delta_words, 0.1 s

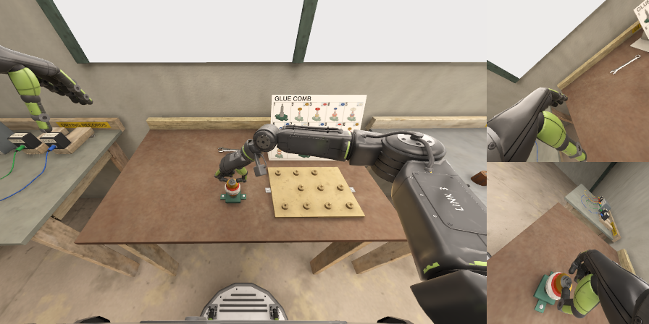R -40 472 356, -1 100 1, -100 -1 5, 16, tips 17 25 106, 17 69 108, 6 44 74, -10 40 66, -21 39 60. L -389 181 330, 0 100 0, 0 0 -100, 96, tips 15 12 123, 21 -106 124, 4 -106 125, -13 -107 122, -28 -104 102. Base. Head 0 46. Camera 562, 0 72 69, 100 0 0

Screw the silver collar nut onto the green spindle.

R right 1 down 1 ccw 21 close 1t500499501i499500500m500499499r500500500l500500500 L right 0 tipaway 0 B500500500
